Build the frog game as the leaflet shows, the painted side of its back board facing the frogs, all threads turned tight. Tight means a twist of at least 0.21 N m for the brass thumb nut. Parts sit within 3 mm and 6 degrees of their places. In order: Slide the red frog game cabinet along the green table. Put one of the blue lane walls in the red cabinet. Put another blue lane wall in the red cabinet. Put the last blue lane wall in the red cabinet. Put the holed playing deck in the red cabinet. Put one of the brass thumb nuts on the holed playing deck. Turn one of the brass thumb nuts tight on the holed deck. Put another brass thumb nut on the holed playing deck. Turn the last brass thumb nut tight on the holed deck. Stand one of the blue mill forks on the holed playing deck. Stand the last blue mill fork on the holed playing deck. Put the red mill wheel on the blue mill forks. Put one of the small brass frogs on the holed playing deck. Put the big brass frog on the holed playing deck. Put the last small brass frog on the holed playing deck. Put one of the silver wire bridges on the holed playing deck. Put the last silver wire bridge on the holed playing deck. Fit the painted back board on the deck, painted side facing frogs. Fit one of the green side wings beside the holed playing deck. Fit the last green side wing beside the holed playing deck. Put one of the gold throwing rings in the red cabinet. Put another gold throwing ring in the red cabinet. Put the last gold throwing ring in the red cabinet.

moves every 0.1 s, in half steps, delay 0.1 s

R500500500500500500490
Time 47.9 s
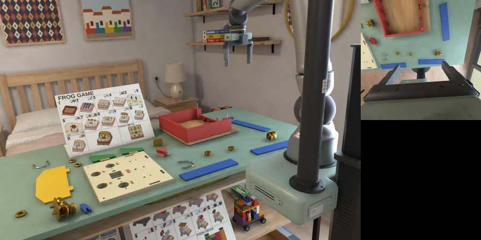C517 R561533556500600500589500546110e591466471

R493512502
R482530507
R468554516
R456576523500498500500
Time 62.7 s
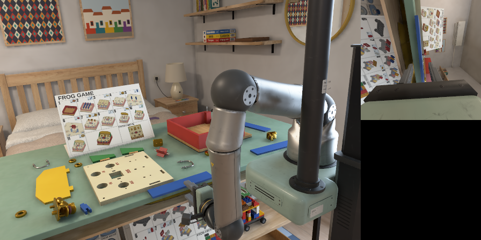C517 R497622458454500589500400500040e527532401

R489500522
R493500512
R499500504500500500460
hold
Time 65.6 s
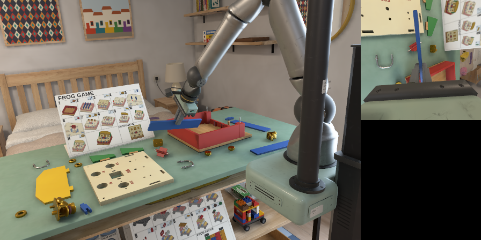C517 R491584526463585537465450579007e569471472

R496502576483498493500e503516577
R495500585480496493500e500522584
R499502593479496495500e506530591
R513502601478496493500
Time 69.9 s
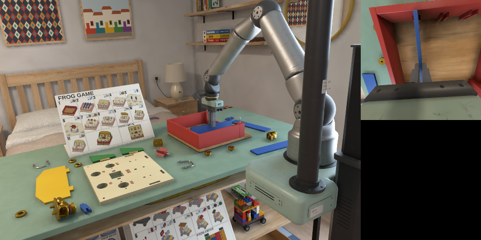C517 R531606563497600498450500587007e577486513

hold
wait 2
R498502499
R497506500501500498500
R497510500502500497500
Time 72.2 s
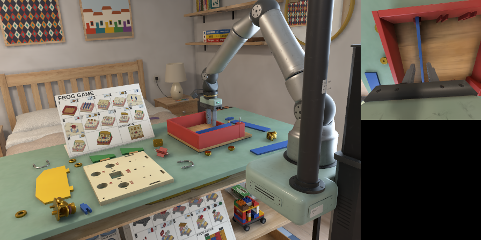C517 R530598561499600500451500587032e578481506

R488444405500504500525
R486462398
R485480405498502499500
R487492419498504499500
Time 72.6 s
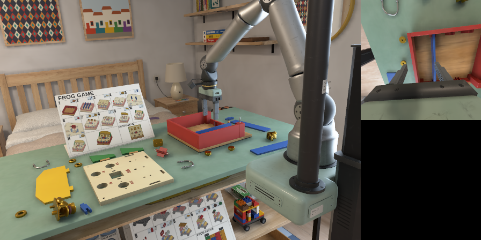C517 R527587541499600500453499588072e581472490

R490498436
R495500456
R497502473
R498502489
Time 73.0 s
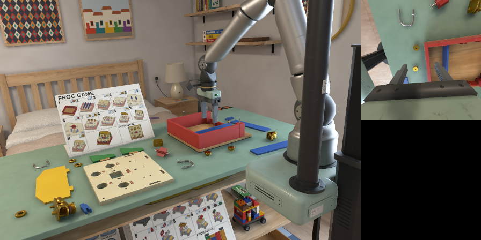C517 R526586528500600500454500589072e581470484

R498500496
hold
R500500500
B500499500
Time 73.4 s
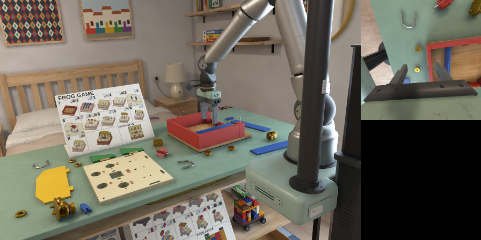C517 R525586527500600500454500589072e581470484

B500493500
B500483500
B500472500
B500462500
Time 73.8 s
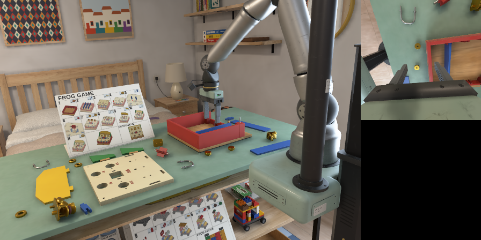C517 R531586530500600500454500589072e587470488

B500454500
B500447500
B500441500
B500437500
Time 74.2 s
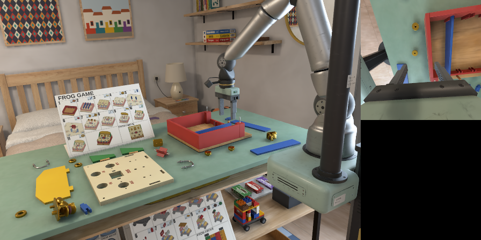C517 R552586541500600500454500589072e608470498

B500435500
B500435499
B500436499
B500438500
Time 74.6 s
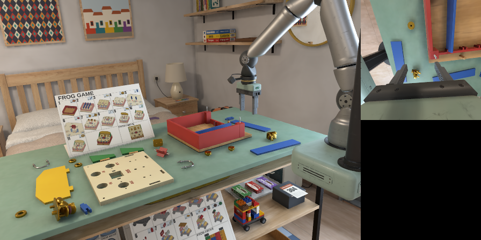C517 R578586555500600500454500589072e634470512

B500443500
B500449500
B500457500
B500466500
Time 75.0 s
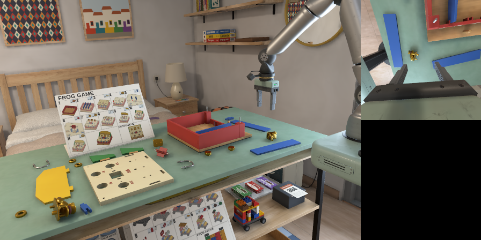C517 R599586565500600500454500589072e654470522

B500475500
B500486500
hold
hold
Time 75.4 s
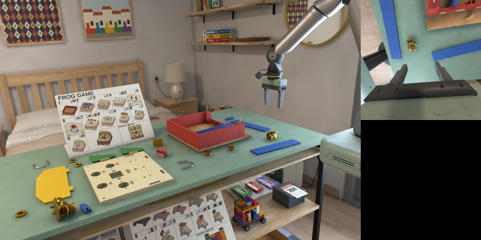C517 R605586569500600500454500589072e661470526

hold
hold
hold
R495500479
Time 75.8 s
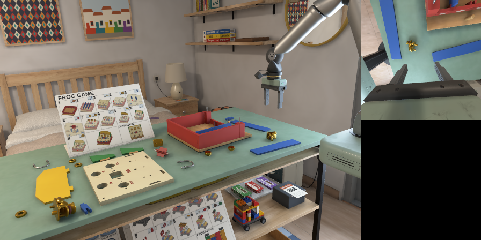C517 R604586568500600500454500589072e660470526

R491500459500502500500
R485502432
R483512415500502500500
R482538410500504500500
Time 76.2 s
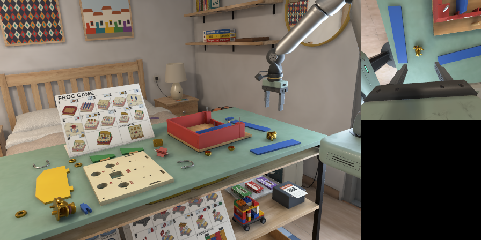C517 R602587555500600500455500590072e660469520

R483562415500504500500
R486576428500504500500
R492576440
R494566454499502502500
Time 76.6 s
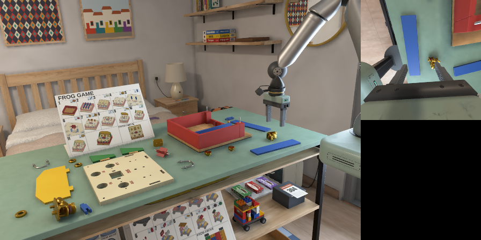C517 R598603538500600500458500591072e651472523

R494552464499502502500
R496534475500502500500
R498520486
R500510493
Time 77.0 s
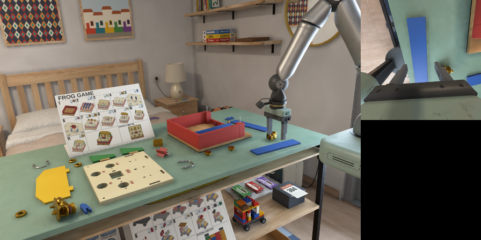C517 R597611532500600500459500591072e643475524

R500506497
hold
hold
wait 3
R500516500500502500500
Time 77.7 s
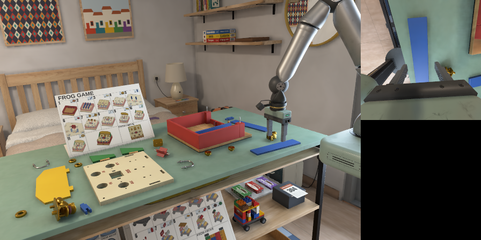C517 R597612532500600500459500591072e643475524

R500532500
R500538500498502499500
R501534498
R500528500
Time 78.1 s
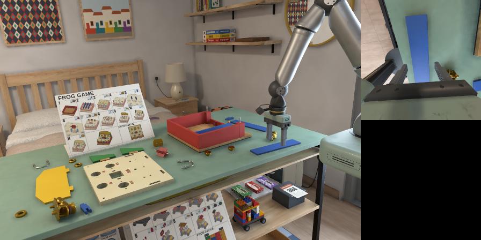C517 R598619532500600499460501592072e636479527

R500520500
R500512500
hold
hold
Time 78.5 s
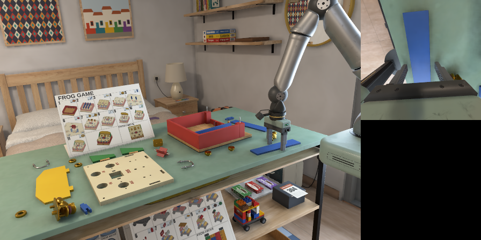C517 R597623532500600499460501592072e634481527

R500498500500500500465
hold
hold
hold
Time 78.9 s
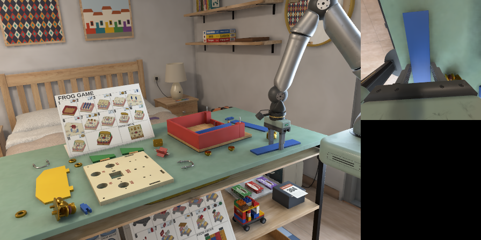C517 R597622532500600499460501592049e634481527

hold
hold
R497478498
R490460490
R463468463500498500500
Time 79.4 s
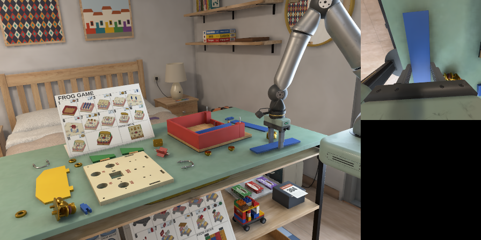C517 R597618531500600500460500592049e637479526

R431486435500494500500
R414498415500492500500
R412500413500494500500
R417500420500494500500
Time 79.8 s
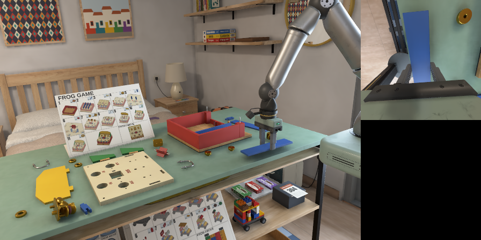C517 R579616514501600500456500590049e628482518

R429502431
R453514453499496502500
R476528475
R490528490
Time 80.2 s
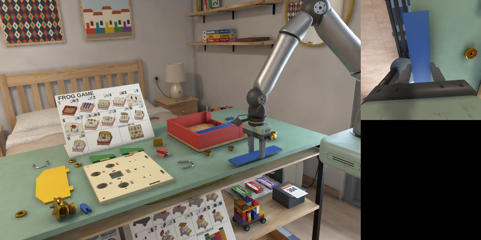C517 R568620503500600500454501589049e619487514

R497520498
R500512500
hold
R500500500
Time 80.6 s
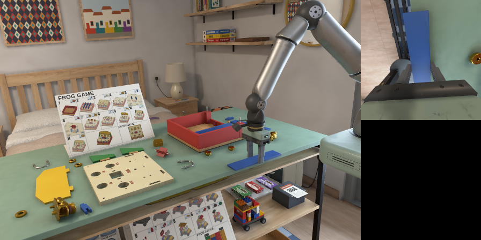C517 R567622503500600499454501589049e617489514

hold
R500500500500500500519
hold
hold
hold
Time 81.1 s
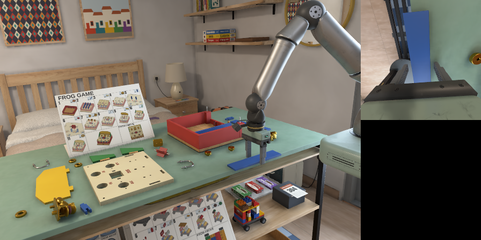C517 R567622503500600499454501589068e617489514

R500496500
R500478500502500501500
R501462498506500502472
R502464487520500510500
R503476475534500518500
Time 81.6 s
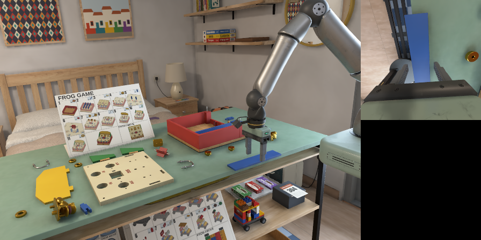C517 R568617503498600504454496589042e621484507

R505484466545500523500e520482381
R505488466550500527500e515496385
R503490465550500527500e512508382
R503490465546500526500e511520387
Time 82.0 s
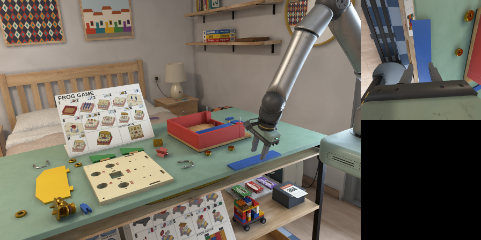C517 R569614496482591536457459581040e625483482

R503492472539500521500e508524404
R501492478531500518500
R499494484522500514500
R501496491514500508500
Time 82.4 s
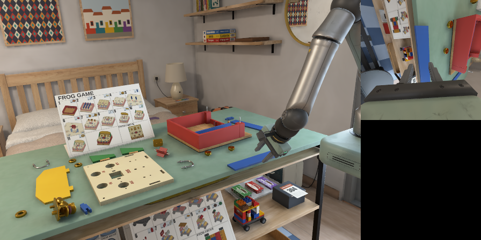C517 R569612490469575559466433566040e626487466

R501498496508500503500
hold
hold
hold
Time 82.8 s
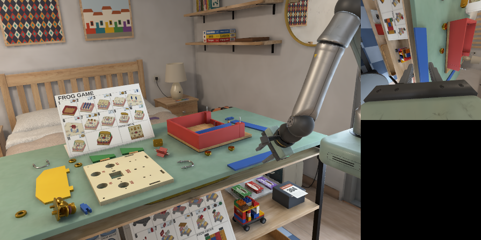C517 R569611489467571562467430563040e626488464

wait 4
Re492500514
Re486498527
R499502502502500501500e486502522
R502506501509500504500e486512495
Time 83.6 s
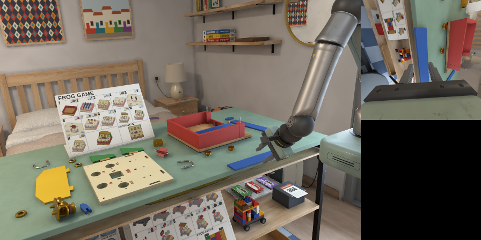C517 R569611489467571563467429563040e624488468

R504510505519500509500
R504516508528500516500
R505522511537500520500
R505522511541500522500e470582426
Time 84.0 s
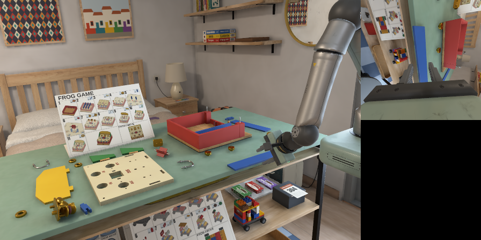C517 R570614490462556573474417550040e619498456

R506522509542500523500e460592443
R506522509542500523500e458600452
R506522509542500521500e461606459
R506518509539500518500e466596472
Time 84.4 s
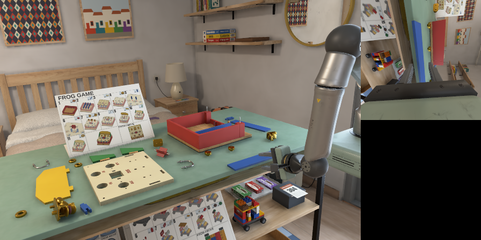C517 R571619493455523586490403520040e611519445

R503516512530500517500e477584478
R493512522519500511500e484554488
R486506529509500504500
R486502529
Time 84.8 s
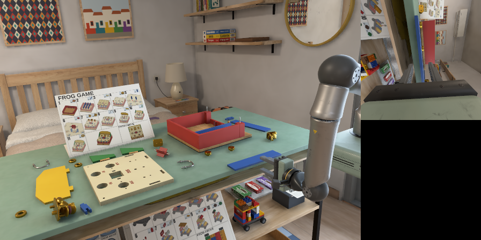C517 R570622496454500589500400501040e606532443

R489500522e502502497
hold
R499500502500500500460
hold
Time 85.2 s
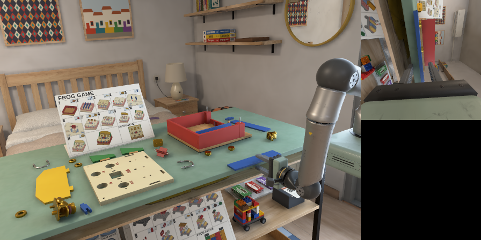C517 R569622500454500589500400500040e606533442

hold
hold
hold
hold
R500480500
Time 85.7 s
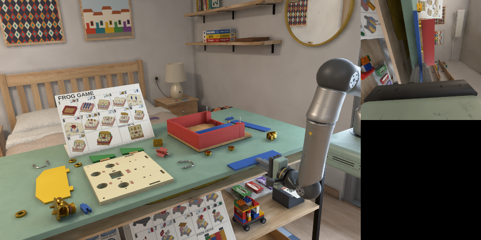C517 R569622500454500589500400500007e606533442

R500454500
R500424500
R500402500
R500386500e537394542
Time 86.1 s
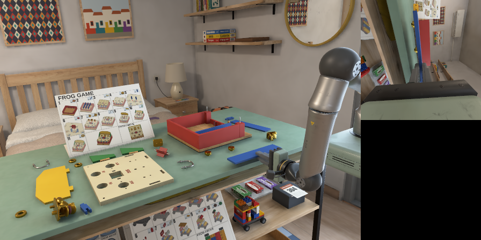C517 R568610500454500589500400500007e612517446

R499378502500500500500
R495378511496498499500
R488388523491498496500
R470420555477496491500
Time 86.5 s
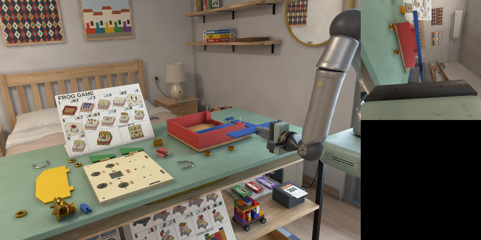C517 R568583502453504588499400503007e624492459

R451456583462492487500
R442486599455490484500
R441506601451490482500
R441514601450490481500
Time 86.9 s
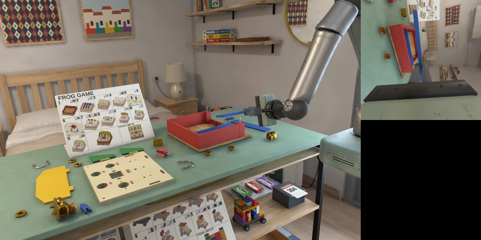C517 R557575521451533580487406531007e634477482

R442512599448490479500
R448510588453492483500
R455508576461494486500
R458508568463494486500
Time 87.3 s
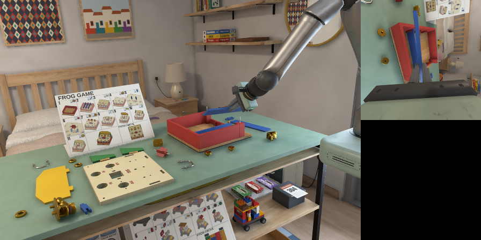C517 R546578541454566559473426561007e635475497

R460506565465494487500
R463504564469494488500
R463504564468494486500e482526596
R458506571463496483500e473542604
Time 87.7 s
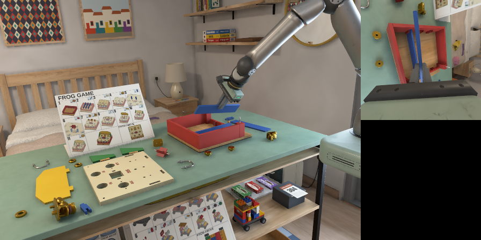C517 R537579556460583539464447576007e632479516

R453508577459494482500e467562620
R455514579457494484500
R459524574460494483500
R472544549474496488500
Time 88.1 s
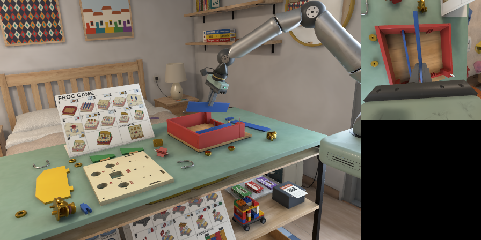C517 R527581573470595510456478587007e623496542

R489560519490498497500
R499550502
R500534500
R500520500
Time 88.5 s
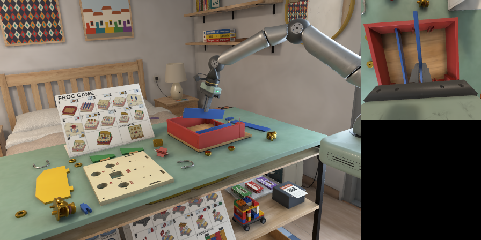C517 R525591578473596501454486588007e620503547

R500508500
R500504500
hold
hold
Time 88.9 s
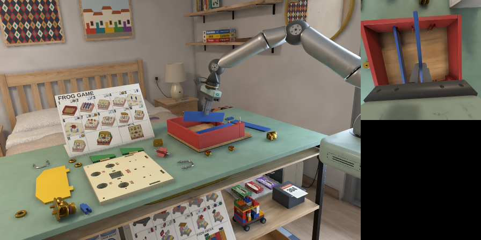C517 R525594578473596501454486588007e619504547

hold
hold
R501510498
R504518498
R504516495
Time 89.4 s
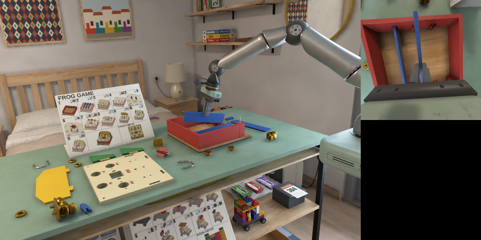C517 R525596577473596501454486588007e619504547

R505508494
R505504489498500499500
R504504491
R500508497496500495500
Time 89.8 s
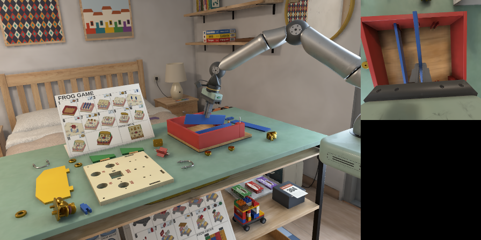C517 R526597576474596502453486587007e619503546

R494512505495502489500
R490518507499504484500
R490516503502504484500
R493514500503502485500
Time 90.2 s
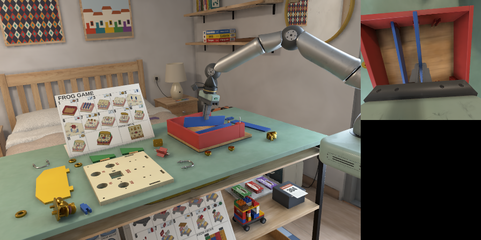C517 R524600577484599501453492588007e613510546

R496512499503500490500
R500506497502496494500
R502502497500494497500
R502504494501492498500
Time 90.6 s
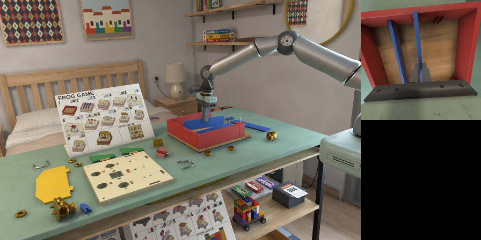C517 R524601576489599502451493587007e610513545

R502504494500494497500
R500506497495496494500
R496512502488500489500
R496520502494502488500
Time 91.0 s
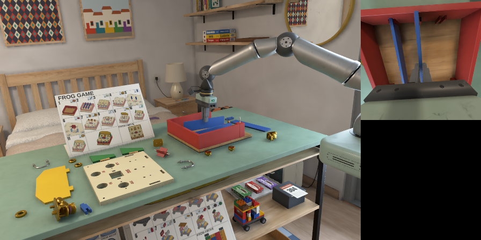C517 R524603577493600498450498586007e608518546

R497522500500502493500
R500512500502500497500
hold
hold
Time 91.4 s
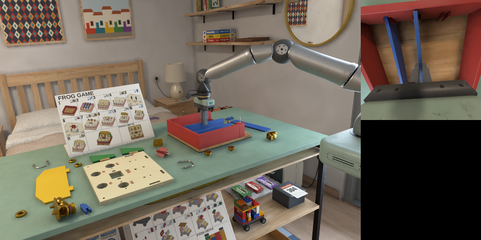C517 R523606577497600498450500587007e606522546

hold
R500502500
R500506500501500498500
R500510500502500497500
R500512500501500496500
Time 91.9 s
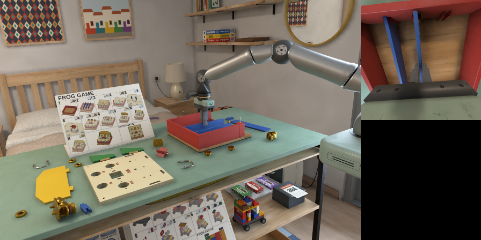C517 R523607577498600499450500587007e605523545

R500512500501500496500
R500512500
R500506500
hold
